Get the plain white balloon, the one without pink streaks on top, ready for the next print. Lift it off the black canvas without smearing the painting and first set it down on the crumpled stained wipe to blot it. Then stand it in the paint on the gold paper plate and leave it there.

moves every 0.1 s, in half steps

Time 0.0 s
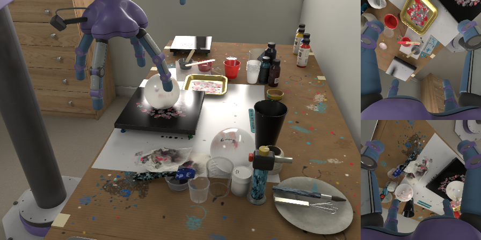C533 R463578410500600500530500595195t500390679i609500679m500609679r391500679 L507560552500600500470500405195t500610679i610500679m500390679r390500679

Rt500501500i499500500m500499500r501500500
R506502504502498498500t500502501i497500501m500497501r503500501 L500500502
R516506509504496494500t500506502i491500503m500491503r509500503 L502500504
R529510518509494490500t500502501i498500501m500498501r502500501 L503498510500498498500
R542514528515490487500t500504501i494500502m500494502r506500502 L505496516
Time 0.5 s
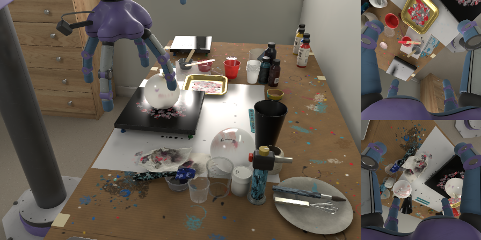C533 R468579413505600505527494596190t500394680i604500681m500604681r396500681 L508560553501600500471500404195t500610679i610500679m500390679r390500679

R556518537519488481500t500506501i491500502m500491502r509500502 L507496520500496498500
R566522544521486475500i490500502m500490502r510500502 L509494527500496498500
R569524548522484473500t500498499i503500499m500503499r497500499 L508492531500494498500
R569524550522484471500t500494497i510500496m500510496r490500496 L510490537502494496500
R565524550522486471500 L512492541502494496500
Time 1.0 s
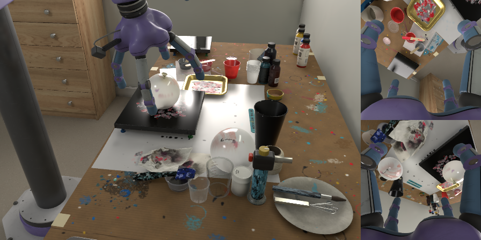C533 R485585425523594524510473596189t500395679i603500680m500603680r397500680 L510558561503600501475502403195t500610679i610500679m500390679r390500679

R559522547520486471500t500497499 L512490543500494496500
R554518543516488473500i502500499m500502499r498500499 L512488543500494496500
R548516541514490473500 L512488545502494496500
R540514538513492475500 L510490545502494496500
R534510538511492475500 L510488545500492496500
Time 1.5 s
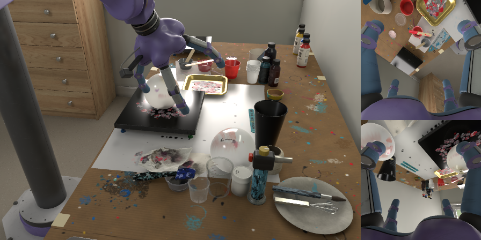C533 R498589437539583539493460592194t500393679i607500679m500607679r393500679 L513555573506600502480503402195t500610679i610500679m500390679r390500679

R530504538509492474500 L507488546500492496500
R522500535505492474500 L507488546502494494500
R514498531502494472500 L508488544502494494500
R498490530494496470500 L506490544502494496500
R482482527486498469500 L506488540502494496500
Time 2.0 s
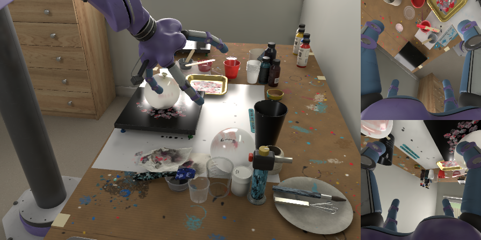C533 R502588445556572541479464591194t500393679i607500679m500607679r393500679 L515552585510599504487505401195t500610679i610500679m500390679r390500679

R469476520484500467500 L504490536502494496500
R465476516486502467500 L504490532500494498500
R467482514490502469500 L503494524500496498500
R473486513491502473500 L501494520
R477494511495502478500 L501496514502498498500
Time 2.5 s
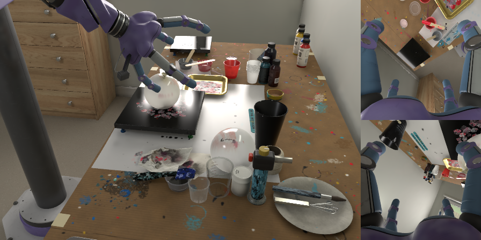C533 R495582449574559532473482595194t500393679i607500679m500607679r393500679 L516550592512599505490506401195t500610679i610500679m500390679r390500679

R479498511497504482500 L501496510
R479502515497504484500 L502498506
R479502521497504484500
R479502523497506482500
R481502519497510484500
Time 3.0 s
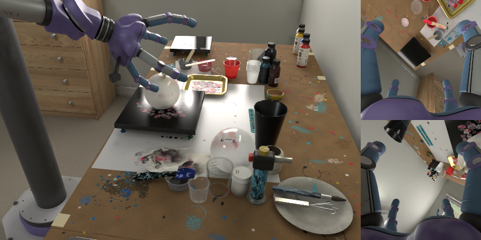C533 R490582453583548527475489596194t500393679i607500679m500607679r393500679 L516550593512599505491507401195t500610679i610500679m500390679r390500679

R483500519497510488500
R485500521492510498500
R485502525488508505500
R480506529485502515500
R480510531485494525500
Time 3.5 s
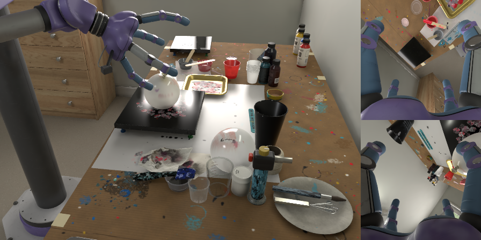C533 R485583459582554518480498598194t500393679i607500679m500607679r393500679 L516550593513599506491507401195t500610679i610500679m500390679r390500679

R482512531484490531500
R484516531486488533500
R484518529486486533500
R486518529488486533500
R490518530488486533500
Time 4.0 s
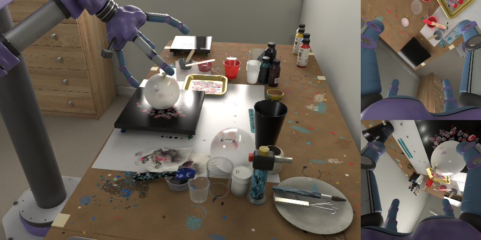C533 R480588467561577519468502595194t500393679i607500679m500607679r393500679 L516550593513599506491507401195t500610679i610500679m500390679r390500679

R492518530488486533500
R492520532486484533500
R492522530486486533500
R492522528486488531500
R495522526488490527500
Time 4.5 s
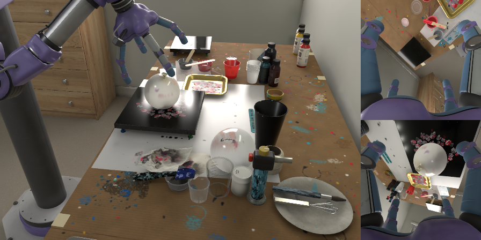C533 R477593476536592517454501589194t500393679i607500679m500607679r393500679 L516550593512599506491507401195t500610679i610500679m500390679r390500679

R497518520491492520500
R499512512493494514500
R500506504496498508500
hold
hold
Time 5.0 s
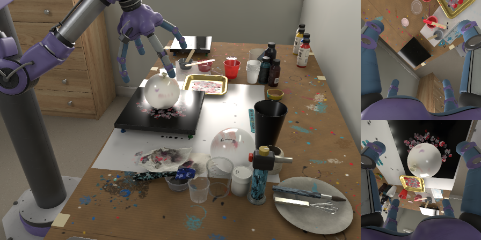C533 R476595478527595515451501587194t500393679i607500679m500607679r393500679 L516550593513599506491507401195t500610679i610500679m500390679r390500679

hold
hold
R502512500t500511500i489500500m500489500r511500500
R504524500498500502500t500513500i487500500m500487500r513500500
R506544502496500506500i488500500m500488500r512500500
R510560503495500512500t500506500i488500500m500488500r512500500
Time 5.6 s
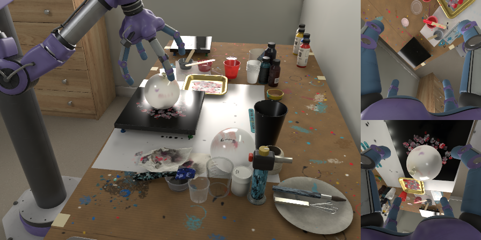C533 R477600478526596513451501587169t500405679i594500679m500594679r406500679 L516550593513599506491507401195t500610679i610500679m500390679r390500679

R512576505493500516500t500504500i488500500m500488500r512500500
R514580505491500516500t500504500i488500500m500488500r512500500
R512572507491500512500t500506499i488500500m500488500r512500500
R508556504496500508500t500508499i488500500m500488500r512500500
R504540502t500509500i488500500m500488500r512500500
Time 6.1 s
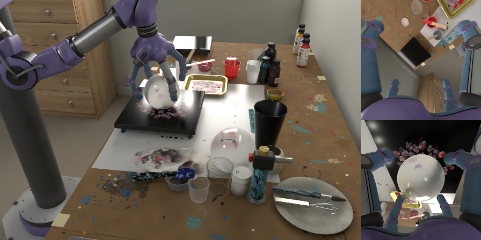C533 R480618479514599508451500587143t500414679i577500679m500577679r423500679 L516550593513599506491507401195t500610679i610500679m500390679r390500679

R504528500t500510500i488500500m500488500r512500500
R502514500498500498500t500510500i495500500m500495500r505500500
Rt500510500i495500500m500495500r505500500
R500500500t500510500
Rt500501500i496500500
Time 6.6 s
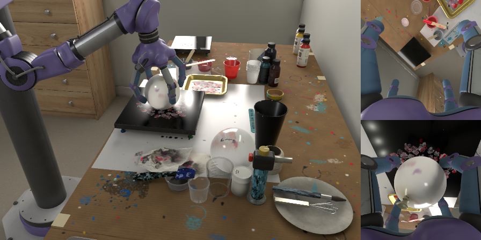C533 R480622479514599507451501587119t500429679i567500679m500568679r432500679 L516550593513599505491507401195t500610679i610500679m500390679r390500679

Rt500503500i490500499m500490499r510500499
Ri498500500m500498500r502500500
R500496500t500506499i494500499m500494499r506500499
R500482500t500510499i490501499m500490499r511501499
R500464498t500510499i487501498m500487498r514501498
R501446490t500509499i487500498m500487498r514501498
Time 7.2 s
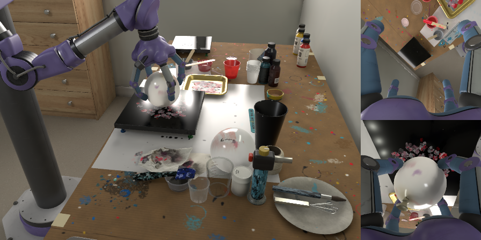C533 R480618479514599507451501587108t500435678i563500679m500563679r437500679 L516550593513599505491507401195t500610679i610500679m500390679r390500679

R501444480i490500499m500490499r510500499
R504462472t500505499i493500499m500493499r507500499
R503482474t500504500i495501500m500495500r505500500
R501494484t500503500i496501500m500496500r504500500
Rt500502500i497501500m500496500r503500500
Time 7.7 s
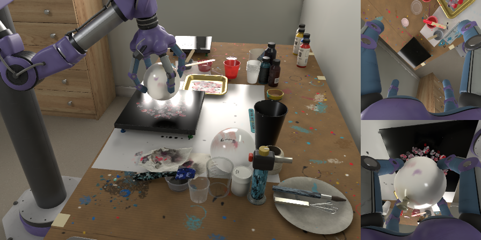C533 R481610474514599507451501587108t500436679i562500679m500563679r437500679 L516550593513599505491507401195t500610679i610500679m500390679r390500679

Rm500496499
Rt500502500i497500499m500496499r504500499
Rm500497499r503500499
R501500490t500502500i497500500m500496500
R501500478m500496500
R503502454
